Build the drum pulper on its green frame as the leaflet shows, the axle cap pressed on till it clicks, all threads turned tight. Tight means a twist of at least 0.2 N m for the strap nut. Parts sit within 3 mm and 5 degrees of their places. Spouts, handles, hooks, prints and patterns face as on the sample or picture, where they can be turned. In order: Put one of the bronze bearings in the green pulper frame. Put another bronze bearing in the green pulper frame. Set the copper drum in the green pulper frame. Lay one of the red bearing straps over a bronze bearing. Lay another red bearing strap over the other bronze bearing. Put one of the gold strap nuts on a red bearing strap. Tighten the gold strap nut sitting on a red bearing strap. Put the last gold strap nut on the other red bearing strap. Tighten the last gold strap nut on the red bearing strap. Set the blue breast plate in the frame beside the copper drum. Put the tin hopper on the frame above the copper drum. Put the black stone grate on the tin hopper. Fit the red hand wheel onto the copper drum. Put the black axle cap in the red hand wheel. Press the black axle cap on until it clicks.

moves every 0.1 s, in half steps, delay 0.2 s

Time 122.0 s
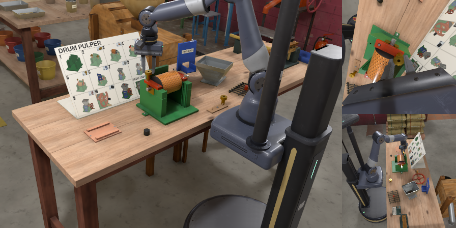C531 R489651584501600500404501527029e563556565

R498502500502606502500
R498502500502608502500
R498502500502606502500
R496502500502608502500
R496502500504608502500
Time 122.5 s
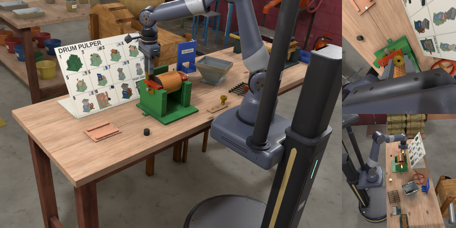C531 R490651583501600499461501592029e563556565

R496502502504608502500
R496502502504608502500
R496502502506606499500
R496502502506608499500
R498502504506606499500
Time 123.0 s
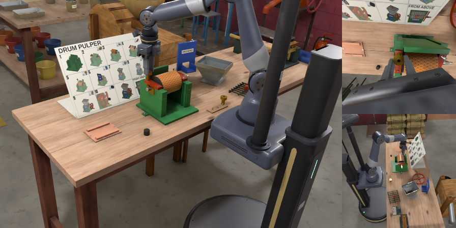C531 R490651583500600498565501576029e564556565

R498502504506606499500
R498502504504606498500
R498502504504606498500
R500502504504608498500
R500502504502600496500
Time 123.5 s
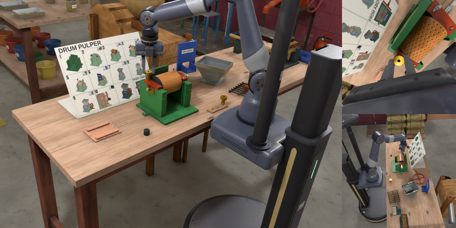C531 R489651583499600499600501498029e564556565

R500502504502566498500
hold
R500502502500508500500
hold
R498502500500502500511
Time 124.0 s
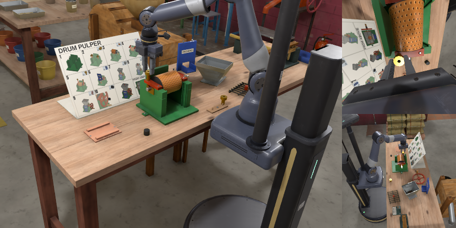C531 R489651583500600500577500436028e564556565

hold
hold
R502502502
hold
hold
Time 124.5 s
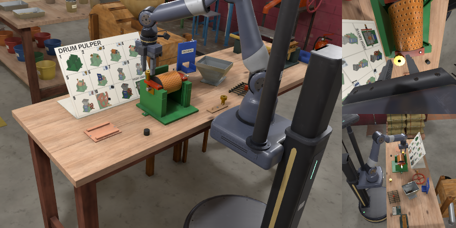C531 R489651583500600500576500435039e563556565

hold
R500490500500500500509
R502476500
R512460501500498500500
R529454505500496500500
R555462510500492500500
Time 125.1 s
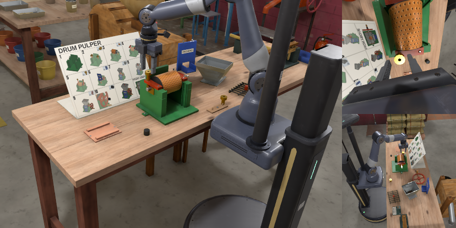C531 R489648583500600500576500435048e564556565

R580480514500484500500
R594498517500476500500
R598510518500472500500
R601518520500470498500
R598522518500468498500
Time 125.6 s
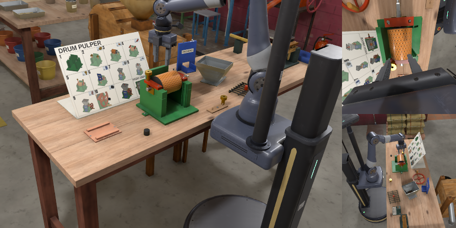C531 R505641587500600500583500444048e580550563

R598526518498466500500
R598528518498466500500
R598532518500468498500
R598534518502468498500
R596536518500466500500
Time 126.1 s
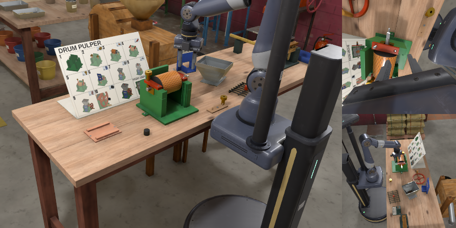C531 R532646592499600499596500471048e598547558

R594540517500466500500
R590542517500468498500
R590546517500468498500
R584554516500472500500
R578562514500476500500
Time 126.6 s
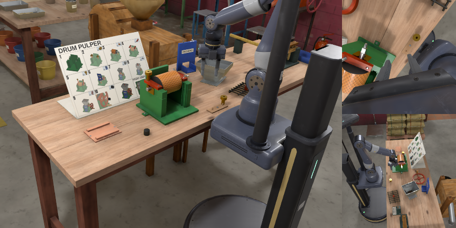C531 R560657597500600500600500505048e608547551

R556562512500486498500
R537560508502492498500
R517546504
R506528501
R500514502500500500500
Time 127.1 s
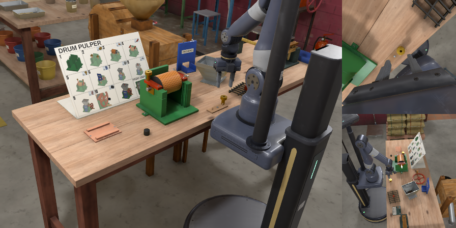C531 R576673600500600500598500520048e602546558

R500506502
hold
hold
hold
R500518504
R503534508
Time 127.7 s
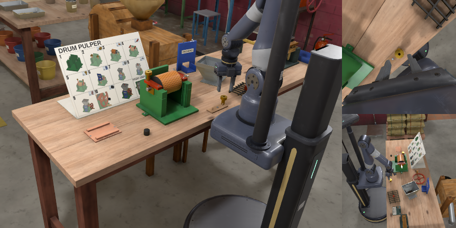C531 R576675601500600500598500520048e600546560

R503540508
R500538504
R500532502
R500522500
hold
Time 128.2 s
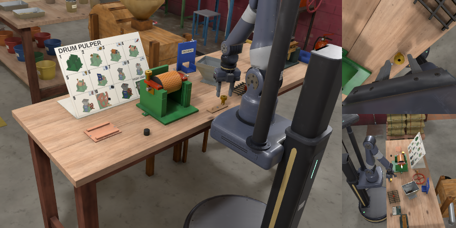C531 R576683602500600500598500520048e595548570

R500504500
hold
R500502500500500500460
R500502500500500500460
R500502500500500500460
R500502500500500500462
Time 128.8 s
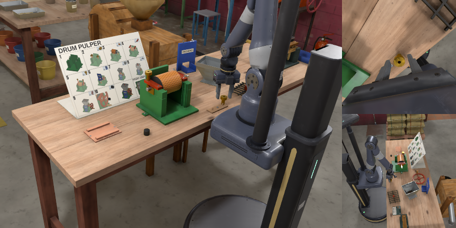C531 R576685602500600500598500520043e593549573

hold
hold
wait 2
R502488500
R502474500
R500462500
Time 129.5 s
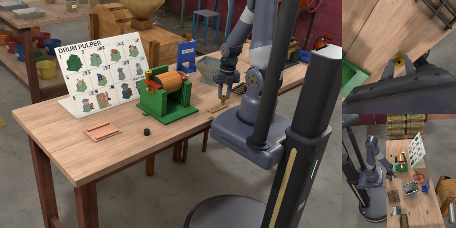C531 R576685602500600500598500520029e594548572

R498450500
R490434501500490500500
R480424502500480500500
R466428503500464500500
R458442504498450500500
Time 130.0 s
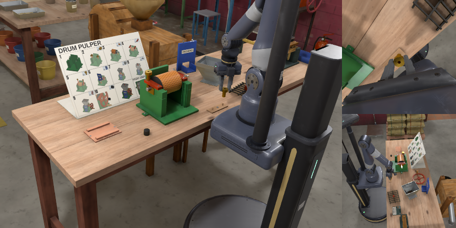C531 R575673602500600500597500523029e601546559

R454452507498444500500
R454458507500442500500
R450462505500440500500
R450466505500442500500
R450468507498442500500
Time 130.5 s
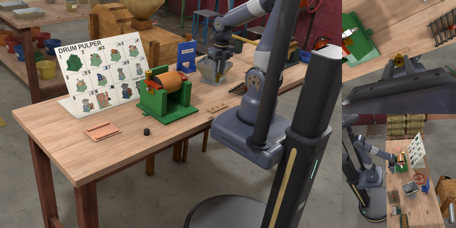C531 R564656603500600500578500563029e607546551

R450470505498442500500
R448470505500442500500
R446470505500444502500
R444472508498442502500
R446474507498442500500
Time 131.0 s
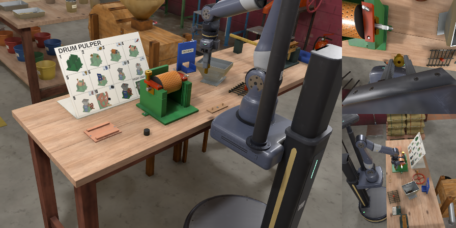C531 R551647604501600500533500594029e604546554

R446476505500442500500
R444476506500442500500
R444480506500444500500
R442482506500442502500
R438488506500446502500
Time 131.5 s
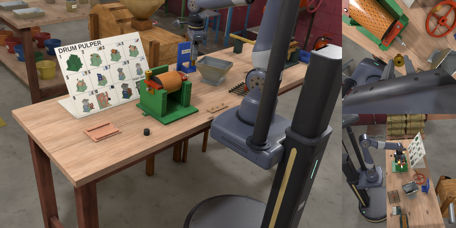C531 R535640606501600500479500598029e597547560

R436498506498452500500
R444518508500464500500
R460536504500476500500
R480536502
R494528501500496502500
